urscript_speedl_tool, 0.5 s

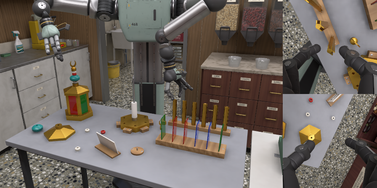R -383 245 1138, 32 90 -29, 13 -35 -93, 53, tips 0 -36 145, 23 103 129, 0 35 147, -23 103 129. L 170 476 1208, 21 97 -13, -78 9 -62, 32, tips 0 26 145, 23 -99 133, 0 -24 147, -23 -99 132. Base. Camera 1489, -1 36 93, 100 2 0

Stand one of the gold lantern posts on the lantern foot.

speedl(in_tool([0.001, 0.000, 0.001, 0.00, 0.00, 0.00]), a=5) # right
rq_move(147) # right
set_thumb([0.000, 0.000, 0.000]) # right
set_index([0.000, 0.000, 0.000]) # right
set_middle([0.000, 0.000, 0.000]) # right
set_ring([0.000, 0.000, 0.000]) # right
speedl(in_tool([-0.013, 0.001, 0.044, 0.00, 0.00, 0.00]), a=5) # left
rq_move(210) # left
set_thumb([0.000, -0.009, 0.000]) # left
set_index([0.000, 0.000, 0.000]) # left
set_middle([0.000, 0.011, -0.001]) # left
set_ring([0.000, 0.002, 0.002]) # left
set_base([0.000, 0.000, 0.000])
